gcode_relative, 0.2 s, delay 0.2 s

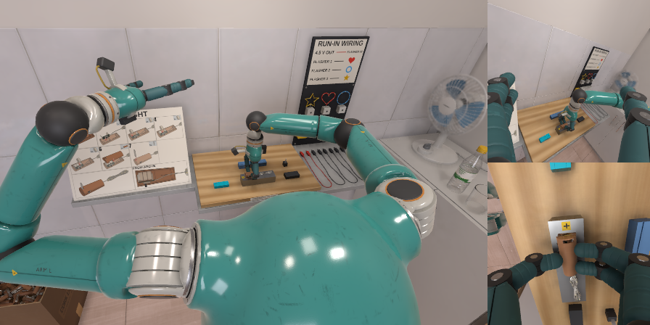R 538 -64 57, 0 0 -100, 100 -3 0, 12, tips 0 -15 129, 12 14 130, -12 15 130. L 389 220 487, 76 -65 -7, -61 -74 29, 126, tips 0 75 145, 12 -74 147, -12 -74 147. Base. Camera -226 194 731, 76 -22 -61, -24 -97 5

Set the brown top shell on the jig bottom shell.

T1 G91 G1 X-0.3 Y0.1 Z-2.3 A0.0 B0.0 C0.0 S0.0
